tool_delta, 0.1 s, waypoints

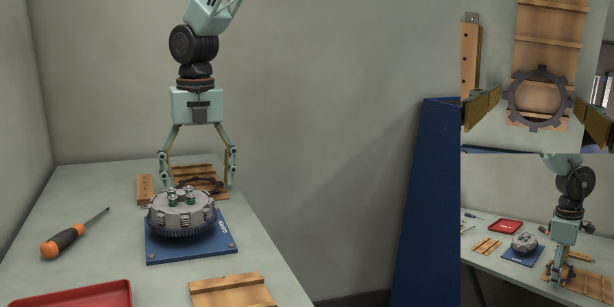R -81 368 859, 0 100 0, 97 0 23, 138. Base. Camera 395, 0 32 95, 100 0 0

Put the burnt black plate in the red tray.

R500500499500500500482 B500500500
